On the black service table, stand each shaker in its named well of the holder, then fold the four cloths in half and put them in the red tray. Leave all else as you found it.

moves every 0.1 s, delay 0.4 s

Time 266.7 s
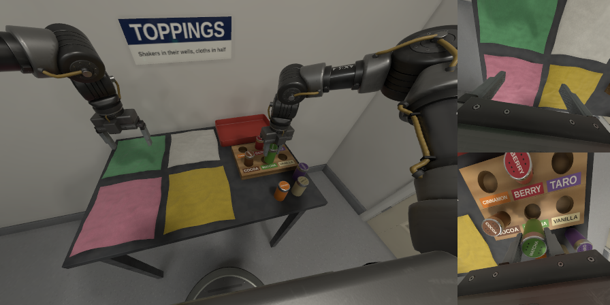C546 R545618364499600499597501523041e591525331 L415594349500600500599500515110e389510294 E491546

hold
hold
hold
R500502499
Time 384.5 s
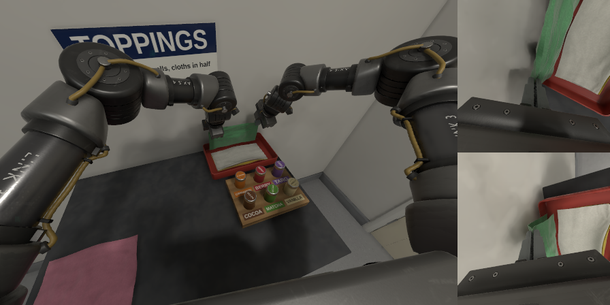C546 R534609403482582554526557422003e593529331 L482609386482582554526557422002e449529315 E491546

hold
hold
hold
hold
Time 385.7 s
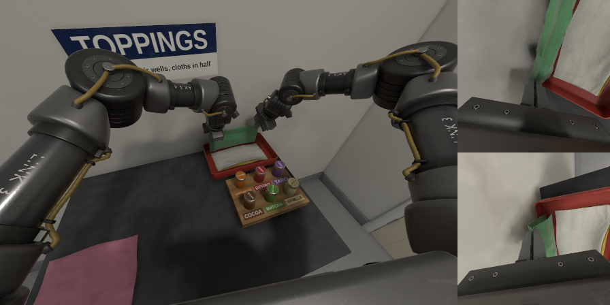C546 R535612402482583553526556421003e593530332 L482612384482583553526556421002e449531316 E491546

R505510485493500498500 L505510485494500498500
R504512485494500498500 L504512486494500498500
R504512486494500498500 L504512487493500498500
R505512487493500498500 L504512487493500498500
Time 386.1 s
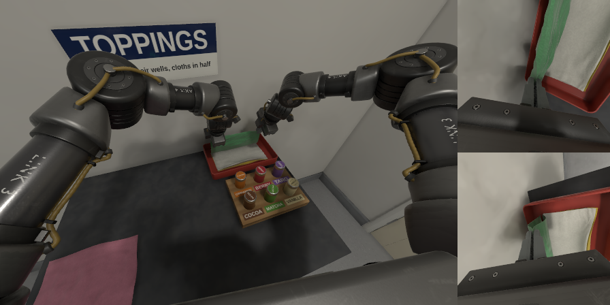C546 R537616395485588546527548417003e594530332 L485616378485588545527548417002e449531316 E491546

R504512488493500497500e494500502 L505513487494500498500
R504513488494499497500e495501502 L504513488494500498500
R504513488494500498500e496503502 L503513488494500497500
R504514488494500498500 L503514488494500497500
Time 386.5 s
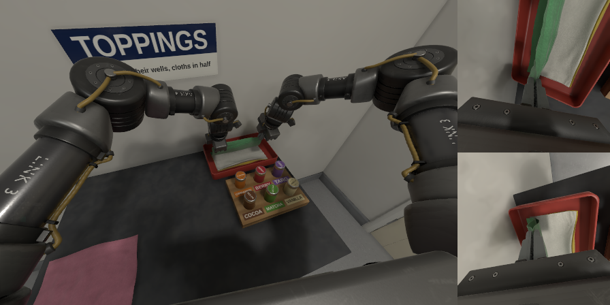C546 R539622389488592536529538412003e594532332 L487622371488593536529538412002e448534316 E491546

R504513489494500498500 L504514488494500498500
R504514488493500498500 L504513489493500498500
R504514489494500498500 L504513489494500498500
R503513490495500498500 L503513490495499498500
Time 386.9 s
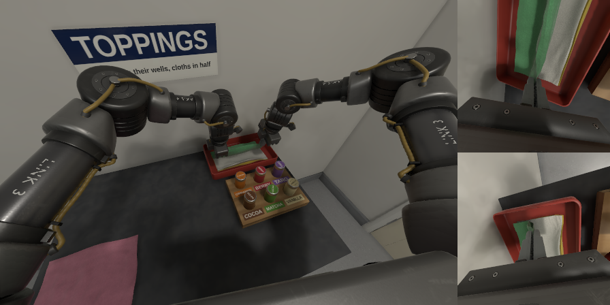C546 R541627384490595529530530409003e592533333 L488627367491595529530530409002e447538317 E491546

R503511491495500498500 L502512491495500499500
R502508493496500499500 L502508493496500499500
R501506496497500499500 L502505496497500499500
R501503498 L501503498
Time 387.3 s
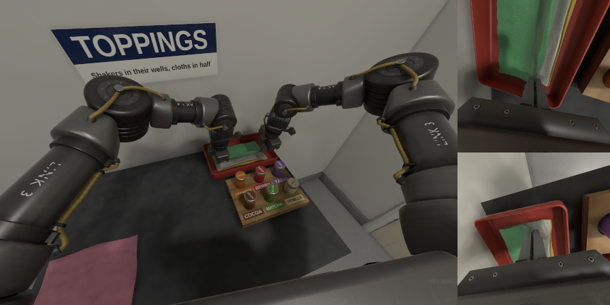C546 R543633379494598519531520407003e591536334 L490633361494598519531520407002e447542318 E491546

hold
hold
hold
R500499500500500500526 L500499500500500500526
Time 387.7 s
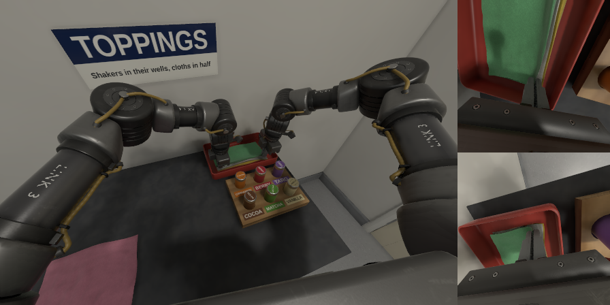C546 R543636377495599515531515406003e589537334 L491636359495599515531515406002e448544318 E491546

hold
hold
hold
hold
hold
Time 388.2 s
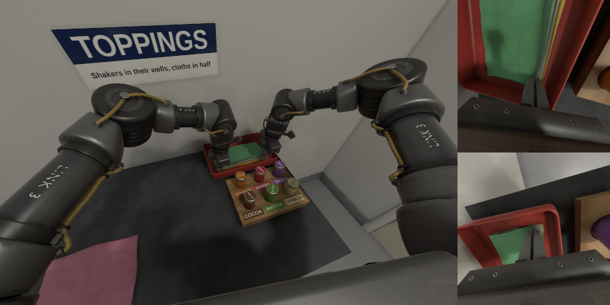C546 R543636377495599515531515406010e590537334 L491636359495599515531515406013e448544318 E491546

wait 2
R499491499 L499491499
R499480499499500500500 L498480499499500500500
R497470498498500499500 L496470498497500499500
R494466497497500499503 L494466497497500499504e494475497
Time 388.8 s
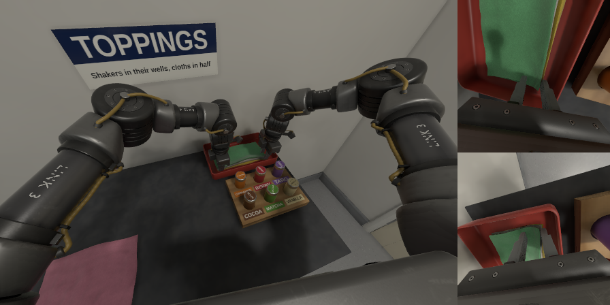C546 R543636377495599514531515406029e590537334 L491636359495599515531515406028e448544318 E491546

R489465496496500499500 L489466496497500499500e488470495
R484467494496500499507 L484467495497500499507e485468494
R479473490497501499500 L479472492497501499500e478472494
R475479485498502499503 L474479489497502499503
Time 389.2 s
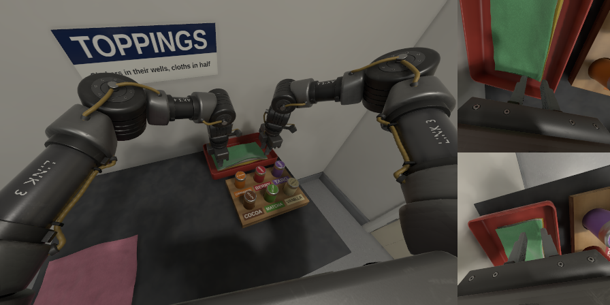C546 R541623376496599511531512406029e589530333 L489623358496599511531512406032e445536317 E491546

R474486479498505499500e483487499 L472487487497504499500
R475492474498507499500 L472492487498507500500
R477495471498508500500 L473495486499508500500
R478496469499508500503 L474496485499508500503
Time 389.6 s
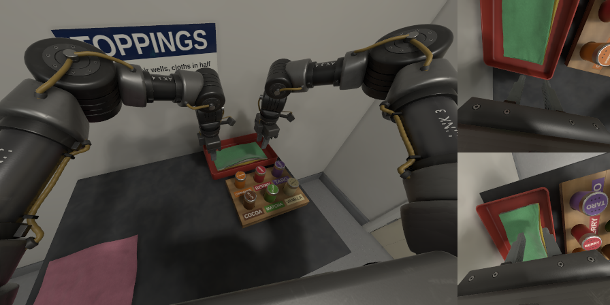C546 R532612371497600507529508405039e582523332 L479612355498600507529507405038e436525315 E491546

R479497469499508500500 L475497484498508500500
R478498469499508500500 L476498485498509500500
R478499469498508500500 L476499486499509500500
R478499469498509500500 L477499486499508500500
